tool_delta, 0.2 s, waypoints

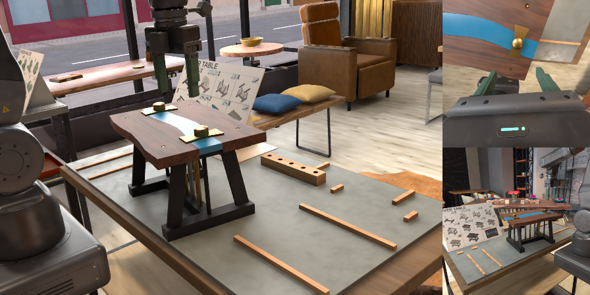R -101 194 875, 0 100 0, 74 0 -67, 80. Base. Camera 532, -3 35 94, 100 8 0

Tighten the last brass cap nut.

done
